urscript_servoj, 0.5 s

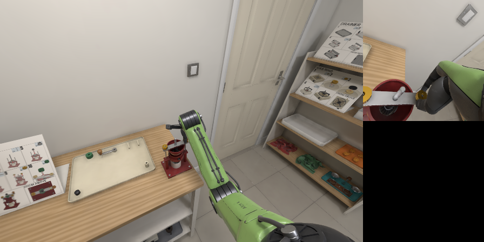R joints 32 17 96 -95 25, 606 -310 1050, 0 0 -100, 87 -50 0, 9, tips 15 30 124, 15 64 125, 6 44 64, -10 42 56. Torso joints 812. Base. Camera 127 -40 1581, 71 -36 -61, -46 -89 0
servoj([0.5530, 0.3029, 1.6765, -1.6506, 0.4364])
rq_move(232)
set_thumb([0.015, 0.030, 0.124])
set_index([0.015, 0.064, 0.125])
set_middle([0.006, 0.044, 0.064])
set_ring([-0.010, 0.042, 0.056])
set_torso([0.812])
set_base([0.000, 0.000, 0.0000])

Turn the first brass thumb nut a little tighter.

rq_move(235)
set_thumb([-0.001, 0.032, 0.124])
set_index([0.030, 0.062, 0.125])
set_middle([0.006, 0.044, 0.069])
set_ring([-0.010, 0.041, 0.061])
set_base([0.000, 0.000, -0.0001])
